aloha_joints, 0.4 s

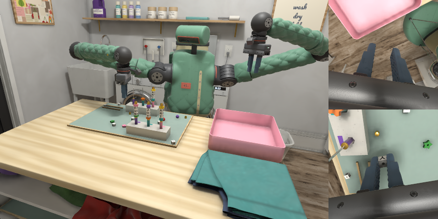R joints -14 104 32 136 111 -91 -33, 478 -390 982, 0 0 -100, 100 -7 0, 14. L joints 133 58 -97 124 -55 102 12, 519 244 1151, 0 0 -100, -83 -56 0, 27. Torso joints 479. Camera 1542 -135 1322, -93 -3 -36, -5 100 3
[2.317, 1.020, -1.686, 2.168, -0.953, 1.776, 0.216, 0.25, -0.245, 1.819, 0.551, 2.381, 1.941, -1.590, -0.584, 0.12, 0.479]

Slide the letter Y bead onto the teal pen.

[2.317, 1.019, -1.686, 2.169, -0.953, 1.775, 0.217, 0.25, -0.216, 1.982, 0.647, 2.413, 2.133, -1.521, -0.346, 0.08, 0.479]
